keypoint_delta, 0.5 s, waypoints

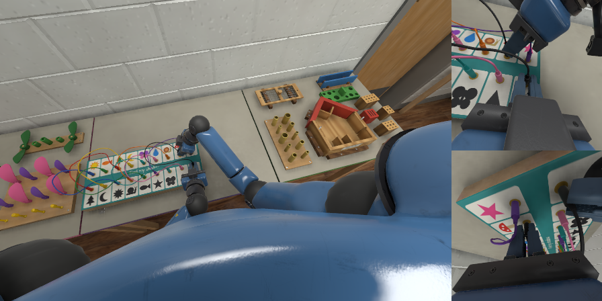R -207 696 351, -50 87 -4, 8 0 -100, 11. L -144 699 284, -21 50 84, 97 0 24, 11. Base. Camera 769, 0 89 46, 100 0 0

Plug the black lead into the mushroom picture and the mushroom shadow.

R497517500506504486505503507 L498512503487508493508507498 B500500500
